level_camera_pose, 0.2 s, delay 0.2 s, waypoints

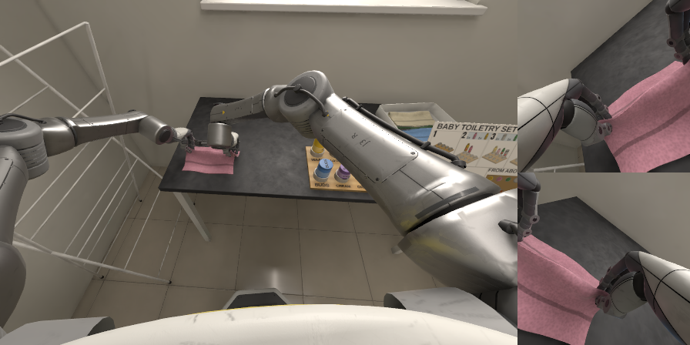R -128 623 588, 0 100 3, 14 -3 99, 4, tips 18 44 132, 24 63 135, 6 64 135, -11 61 132. L -314 625 615, 0 100 3, -15 2 -99, 3, tips 18 -44 132, 25 -62 135, 7 -64 135, -11 -59 132. Base. Head -4 52. Camera 690, 0 79 61, 100 0 0
R468656397500600503514497599004t500500500i500500500m500500500r500500500 L422656404500600503485502401003t500500500i500500500m500500500r500500500 B500500500 E500500

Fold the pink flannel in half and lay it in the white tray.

R469650397501600503514497599000t501513495i499491497m500496499r500499500 L422651404500600505485505401000t500489496i499508497m500504498r500501500 E502499
